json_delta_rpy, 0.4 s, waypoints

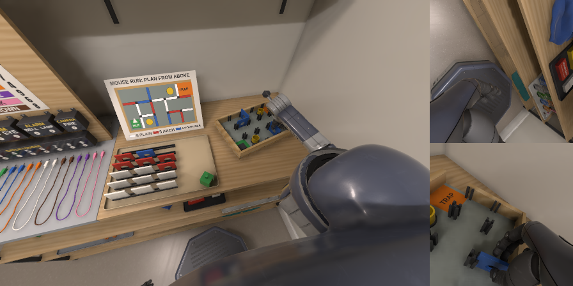R 439 -541 927, 17 1 -99, -3 -100 -2, 17, tips 15 31 125, 24 63 126, 7 62 125, -10 40 66, -22 39 59. L 98 250 686, 6 -99 -14, -40 -15 90, 96, tips 15 12 123, 21 -106 124, 4 -106 125, -13 -107 122, -28 -104 102. Base. Head -25 52. Camera 99 -33 1467, 55 -26 -79, -42 -91 0

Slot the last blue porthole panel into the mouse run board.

{"right": {"position": {"x": 1.1, "y": 4.8, "z": 36.5}, "rotation": {"roll": 0.0, "pitch": 0.0, "yaw": 0.5}, "grip": 0.18, "thumb": {"thumb_x": 0.0, "thumb_y": 0.1, "thumb_z": 0.0}, "index": {"index_x": 0.0, "index_y": -0.2, "index_z": 0.0}, "middle": {"middle_x": 0.0, "middle_y": -0.4, "middle_z": -0.1}, "ring": {"ring_x": 0.0, "ring_y": 0.0, "ring_z": 0.2}, "little": {"little_x": 0.4, "little_y": 0.0, "little_z": -0.4}}, "left": {"position": {"x": 0.0, "y": 0.1, "z": -0.1}, "rotation": {"roll": -0.1, "pitch": 0.0, "yaw": 0.0}}, "base": {"forward": 0.0, "left": 0.1, "turn_left": 0.0}}
